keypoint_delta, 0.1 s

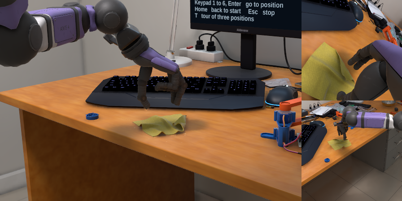R 15 300 1131, 1 100 -1, 94 -1 35, 56, tips 15 11 122, 24 83 123, 6 83 123, -9 31 78, -18 32 70. Camera 368, -1 26 97, 100 3 0

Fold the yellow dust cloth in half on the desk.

R502499473513500506485500496t500505500i500489500m500489500r500500499l500500500
